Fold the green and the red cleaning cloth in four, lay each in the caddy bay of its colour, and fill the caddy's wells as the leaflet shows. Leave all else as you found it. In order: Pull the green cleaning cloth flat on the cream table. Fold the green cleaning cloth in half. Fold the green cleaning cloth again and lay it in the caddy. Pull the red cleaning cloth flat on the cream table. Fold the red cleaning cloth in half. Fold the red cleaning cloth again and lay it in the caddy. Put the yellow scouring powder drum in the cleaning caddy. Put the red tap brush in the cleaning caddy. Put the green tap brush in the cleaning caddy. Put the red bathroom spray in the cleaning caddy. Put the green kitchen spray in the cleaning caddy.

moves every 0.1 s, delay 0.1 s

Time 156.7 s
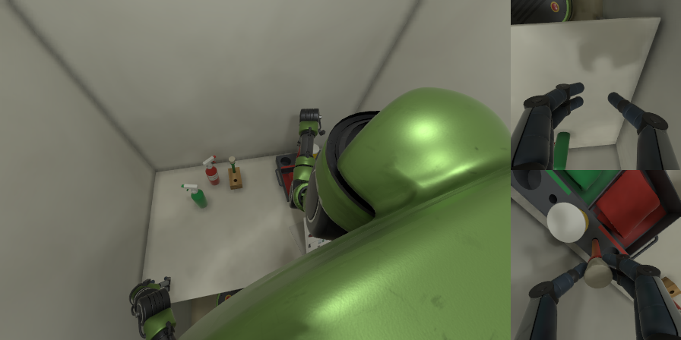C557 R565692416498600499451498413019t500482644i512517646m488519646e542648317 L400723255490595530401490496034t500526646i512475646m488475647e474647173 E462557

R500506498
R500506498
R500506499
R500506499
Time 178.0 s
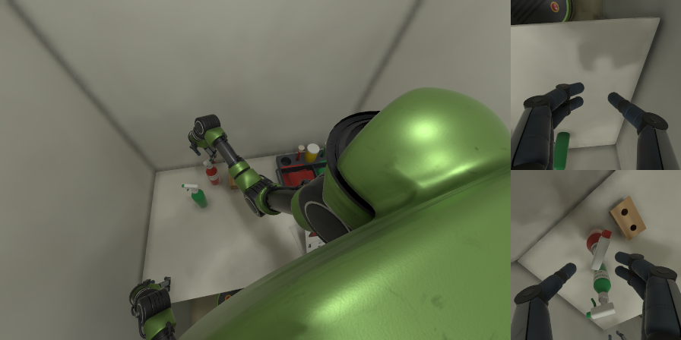C557 R439684387501600499593499463056t500463645i512535647m488535647e507644313 L401723255490595530401490496034t500526646i512475646m488475647e475647173 E462557

hold
hold
hold
hold
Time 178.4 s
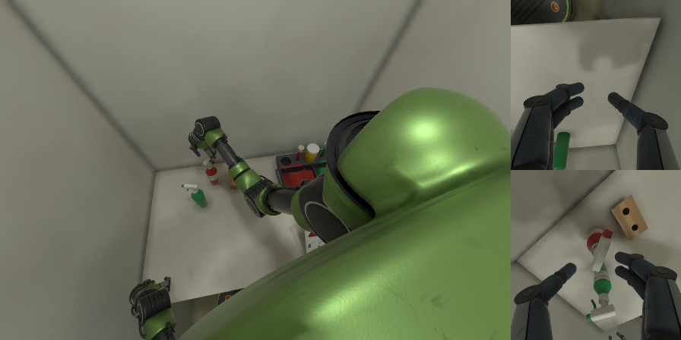C557 R438685387500600500593500463056t500463645i512535647m488535647e507645313 L401723255490595531401490496034t500526646i512475646m488475647e475647173 E462557

hold
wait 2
R503511498501500500500t500505500i500496500m500495500
R505523497
R505536496501500501500t500501500i500499500m500499500
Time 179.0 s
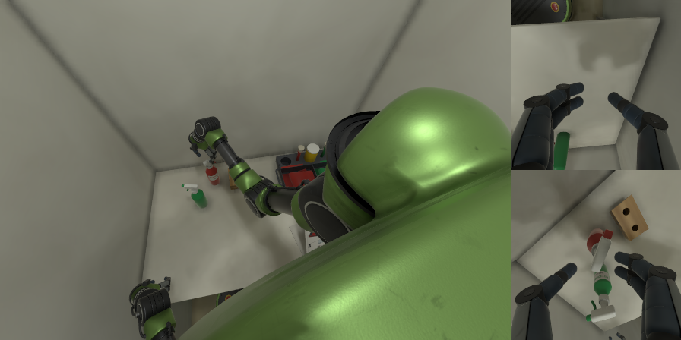C557 R439688386500600500593500463050t500466645i512533647m488532647e507645312 L401723255490595531401490496034t500526646i512475646m488475647e475647173 E462557

R503540498t500507499i500494499m500494499
R502539499t500501500i500499500m500499500
R501532499t500506499i500495499m500494499
R500520499t500498501i500501500m500501500
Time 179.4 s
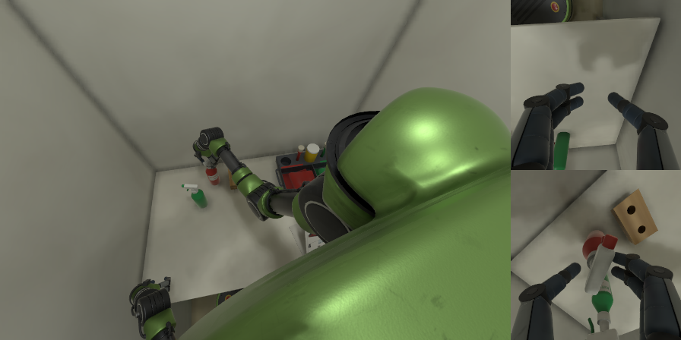C557 R440700386500600500593500463043t500470645i512530646m488529647e509646311 L401723255490595531401490496034t500526646i512475646m488475647e475647173 E462557

hold
hold
R501500499t500499500
Rm500501500
hold
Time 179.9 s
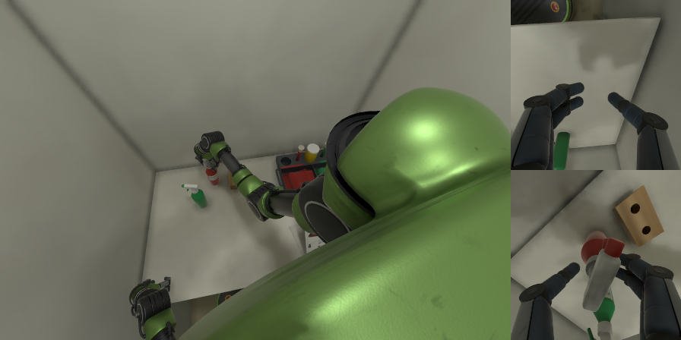C557 R440703386499600501593501463046t500468646i512531646m488530646e509646310 L401723255490595531401490496034t500526646i512475646m488475647e475647173 E462557

Rt500505500i500496500m500495500
Rm500495500
Rt500505500i500496500m500495500
Rt500505500i500496500m500495500
Rt500505500i500496500m500495500
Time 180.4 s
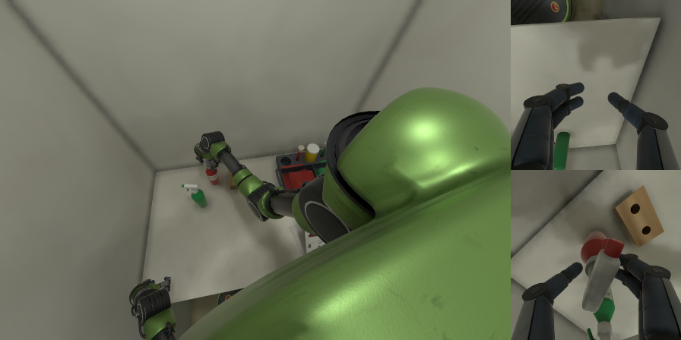C557 R440703386499600501593501463037t500473646i512527646m488526646e509646310 L401723255490595531401490496034t500526646i512475646m488475647e475647173 E462557

Rt500505500i500496500m500495500
Rt500505500i500496500m500495500
Rt500505500i500496500m500495500
Rt500500499i500496500m500500501
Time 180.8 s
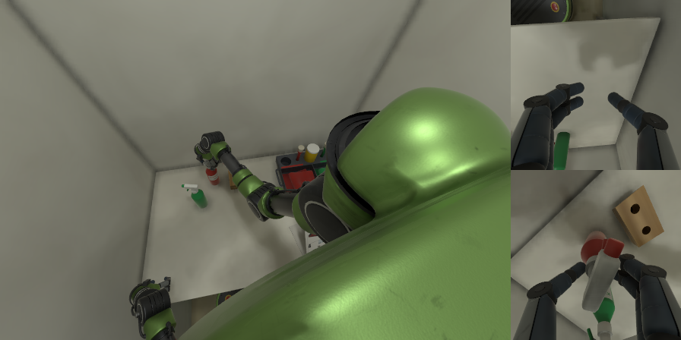C557 R440703386499600501593501463027t500478646i512523646m488521647e509646310 L401723255490595531401490496034t500526646i512475646m488475647e475647173 E462557

Rt500499500i500496501m500501500
Rt500508498i500497499m500494498
Rt500521492i500488495m500484494
Rt500526488i500483493m500481492
Rt500524489
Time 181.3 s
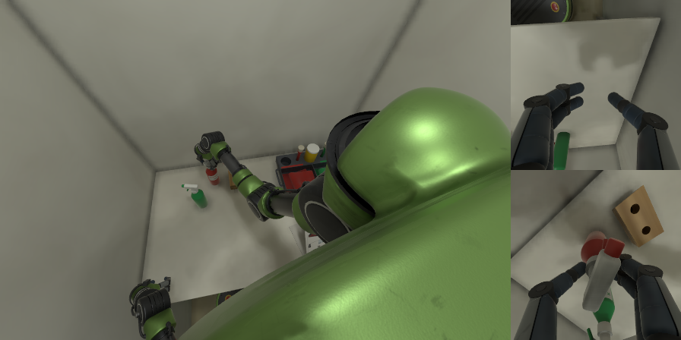C557 R440703386499600501593501463022t500481645i512520646m488519646e509646310 L401723255490595531401490496034t500526646i512475646m488475647e475647173 E462557

R502490500t500522490m500481493
R505475501500501500500
R515460503500503501500t500523489i500481493m500480492
R531450507499505502500t500526487i500479491m500477490
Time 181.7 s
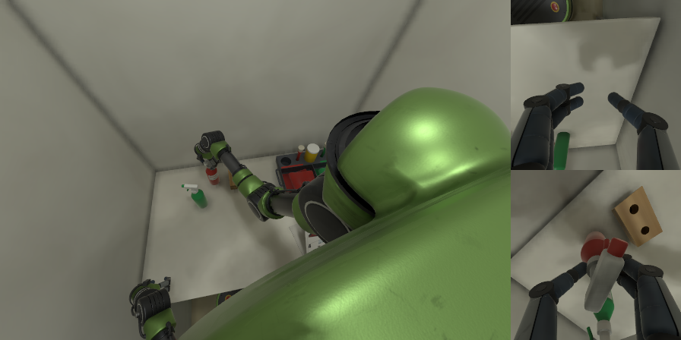C558 R440700386500600501593501463021t500481645i512520646m488519646e510647310 L401723255490595530401490496034t500526646i512475646m488475647e475647173 E462557

R547450510499507502500t500529485i500476490m500475489
R559454513499509502500t500530484i500475489m500473488
R566461515499510501500
R571470517499510500500
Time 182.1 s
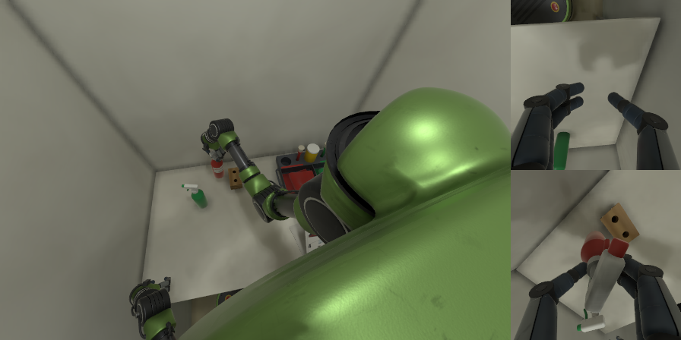C557 R455684390497600500589503455021t500482644i512520646m488519646e516649309 L401723255490595531401490496034t500526646i512475646m488475647e475647173 E462557

R573477518499510499500
R575483519499510499500
R576488519500511499500
R577491519500511498500
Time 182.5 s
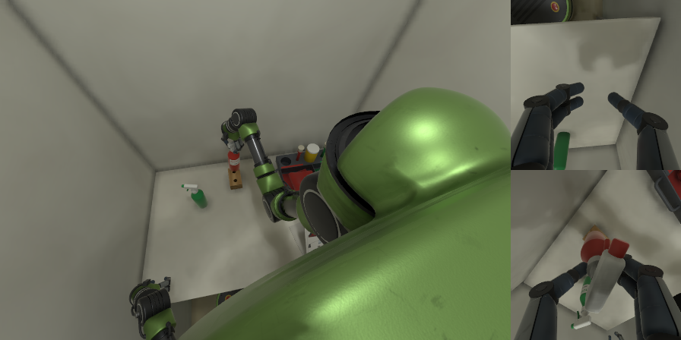C558 R479677396497600499584502445021t500482644i512520646m488519646e524650310 L401723255490595531401490496034t500526646i512475646m488475647e475647173 E462557

R577495518500511498500
R576497518500510498500
R576501518500510498500
R576503518500510498500
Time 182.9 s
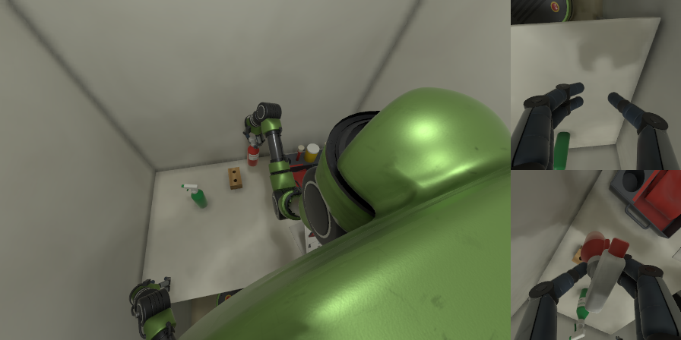C558 R504676402498600500576501435021t500482644i512520646m488519646e531650311 L401723255490595531401490496034t500526646i512475646m488475647e475647173 E462557

R575505518500510499500
R575507518501510499500
R572510517501510499500
R568513516501510498500
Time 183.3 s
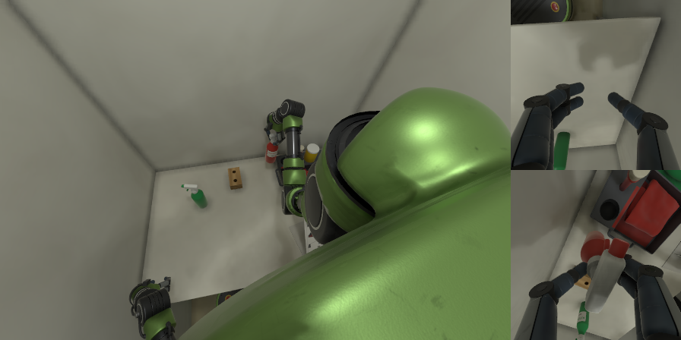C558 R526678408499600500569501428021t500482644i512520646m488519646e536649313 L401723255490595530401490496034t500526646i512475646m488475647e475647173 E462557

R554516512500508499500
R534520507
R515518502
R504511499t500529485
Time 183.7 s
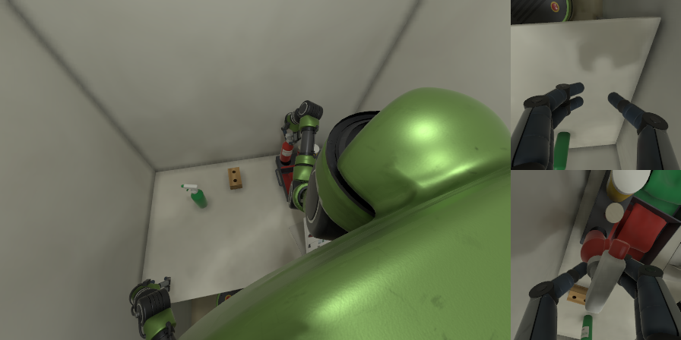C558 R545684413499600499562500422021t500482644i512520646m488519646e542648316 L400723255490595530401490496034t500526646i512475646m488475647e474647173 E462557

R500503498501500499500
hold
hold
hold
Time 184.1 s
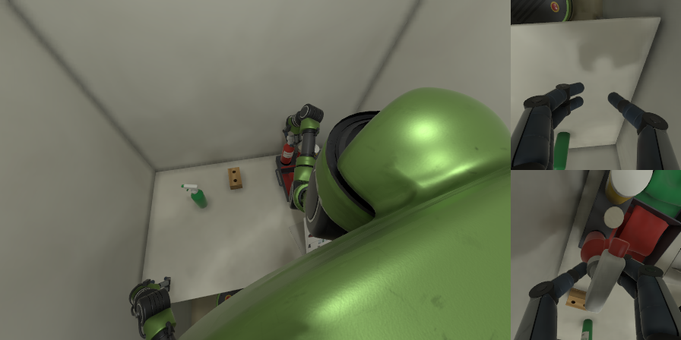C558 R546687413500600500562500421021t500482644i512520646m488519646e542648315 L400723255490595530401490496034t500526646i512475646m488475647e475647173 E462557

hold
hold
R499497498
Ri500474488
hold
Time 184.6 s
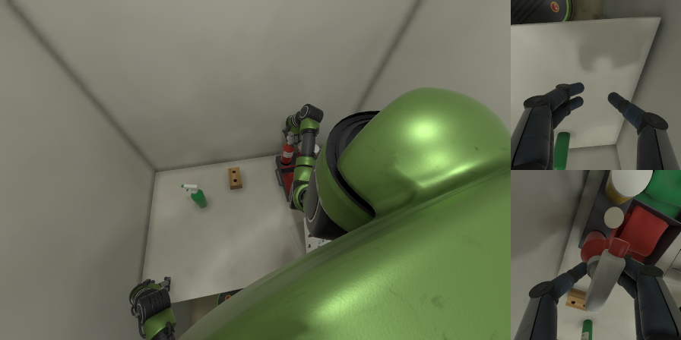C558 R546687413500600500562500421021t500482644i512520646m488519646e542648315 L400723255490595530401490496034t500526646i512475646m488475647e474647173 E462557

R499497498
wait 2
R500498498
R501499499498500499500
R501501499
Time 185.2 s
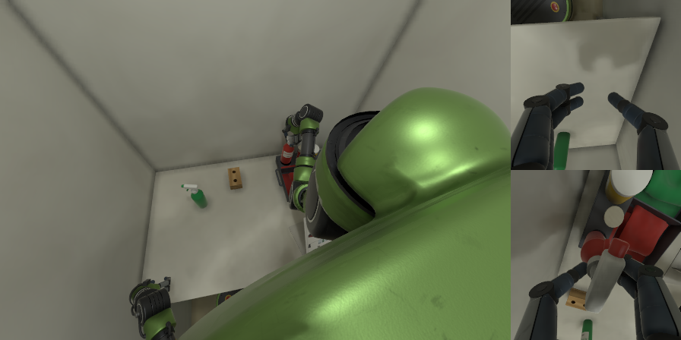C558 R546687413500600500562499421021t500482644i512520646m488519646e542648315 L400723255490595530401490496034t500526646i512475646m488475647e474647173 E462557

R501502499
R500504498
R500504498
R500505498t500528486
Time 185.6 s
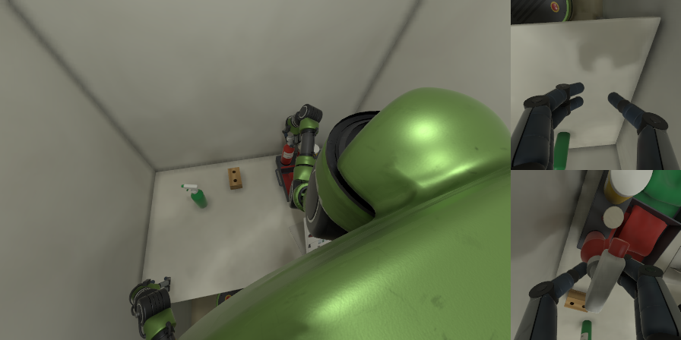C558 R546689413501600498562498421021t500482644i512520646m488519646e542648316 L400723255490595530401490496034t500526646i512475646m488475647e474647173 E462557

R500505499
R500504499
hold
hold
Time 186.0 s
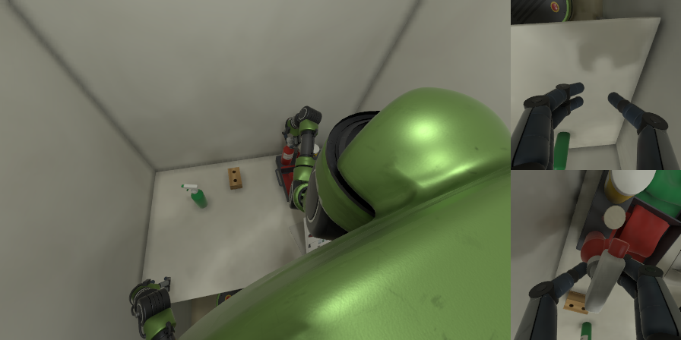C558 R546691413501600498562498421021t500482644i512520646m488519646e542648316 L400723255490595530401490496034t500526646i512475646m488475647e474647173 E462557

R500498498
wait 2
R500506498
R500515498
R499522498
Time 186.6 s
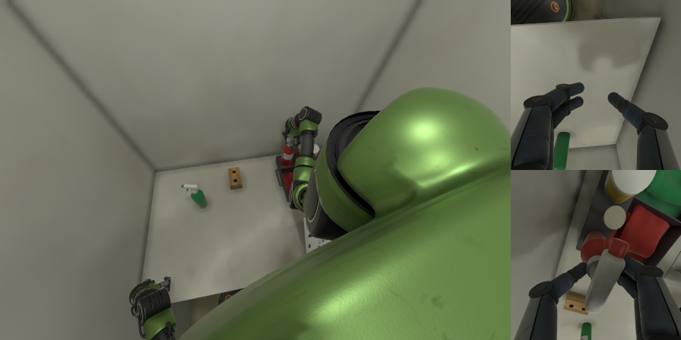C558 R547693413501600498562498421021t500482644i512520646m488519646e542648315 L400723255490595530401490496034t500526646i512475646m488475647e474647173 E462557

R499523499
R500519499
R500514498
R500508498
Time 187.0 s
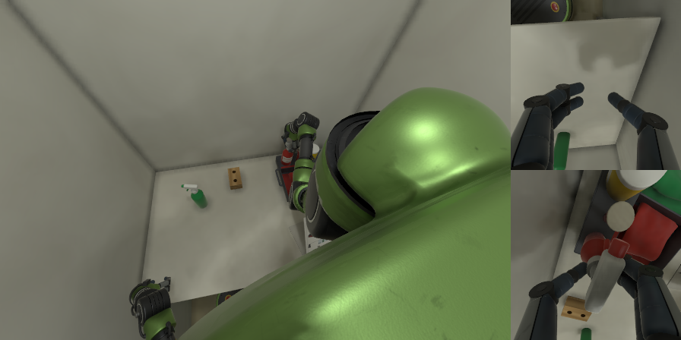C558 R546701413501600498562498421021t500482644i512520646m488519646e542648315 L400723255490595530401490496034t500526646i512475646m488475647e474647173 E462557

hold
hold
hold
R500499498t500522491i500479491m500479492
Rt500508498i500493498m500493498
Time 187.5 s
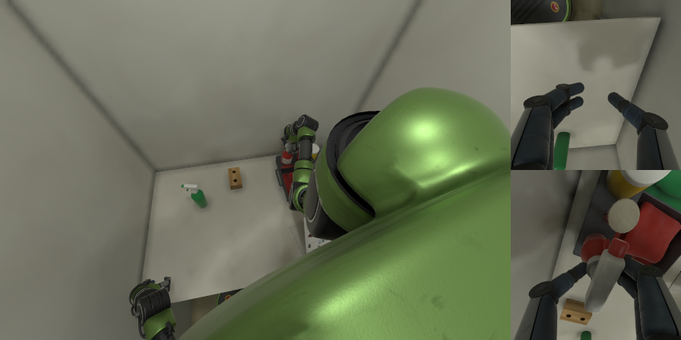C558 R546702413501600498562498421022t500481645i512520646m488520647e542648315 L400723255490595530401490496034t500526646i512475646m488475647e474647173 E462557

Rt500499500i500501500m500501500
Rt500498500i500502500m500502500
Rt500498500i500503500m500503500
R500499499t500497500i500504500m500504500
Rt500487500i500512500m500512500
Rt500484500i500510500m500511500
Rt500490500
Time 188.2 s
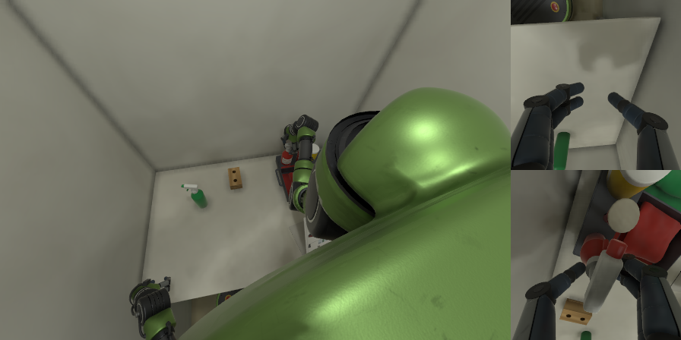C557 R546702413501600498562498421041t500471645i512529646m488528647e542648315 L400723255490595530401490496034t500526646i512475646m488475647e474647173 E462557

Rt500497500i500503500
hold
hold
R500480498t500498500i500503500m500502500
R500461498
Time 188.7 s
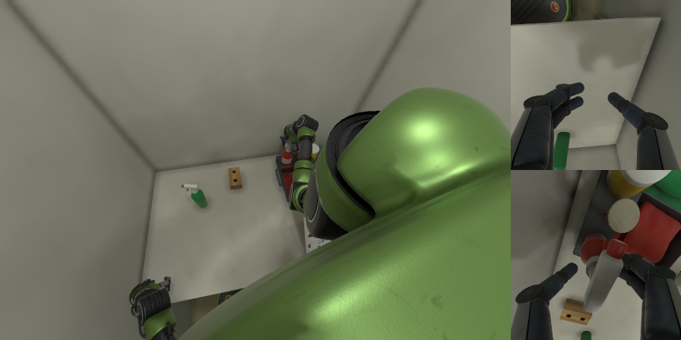C557 R546702413501600498562498421052t500465645i512533646m488534647e542648315 L400723255490595530401490496034t500526646i512475646m488475647e474647173 E462557

R496447497500498499500m500502500
R489449493500495499500
R470462483501487499500
R452476474502478498500
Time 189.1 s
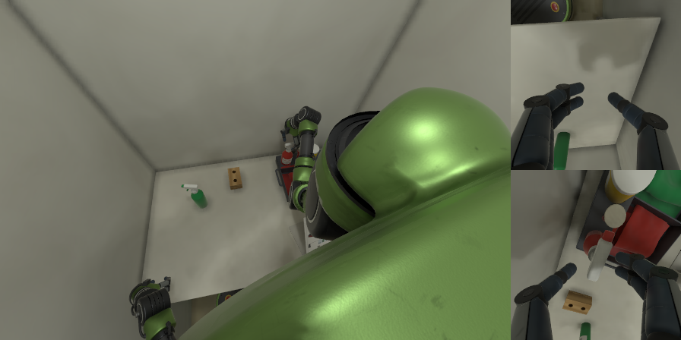C557 R545689412502600498563498423056t500463645i512536646m488535647e542648316 L400723255490595530401490496034t500526646i512475646m488475647e474647173 E462557

R436488466503471498500
R430493463503468498500
R427495461503467498500
R427496460503466499500
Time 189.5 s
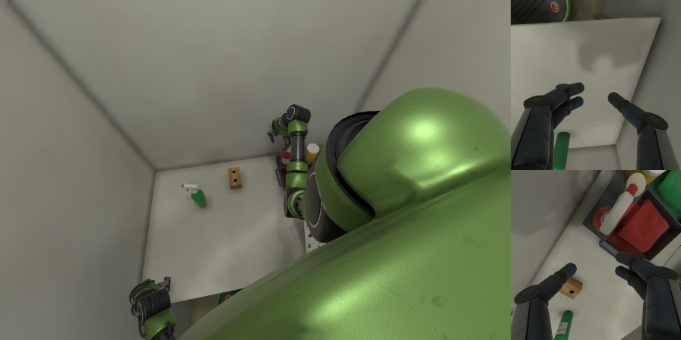C557 R525683402505600503585498447056t500463645i512536646m488536647e535652307 L401723255490595530401490496034t500526646i512475646m488475647e474647173 E462557

R427496460504466499500
R428497461504466500500
R428497461504466500500
R428497461504466501500
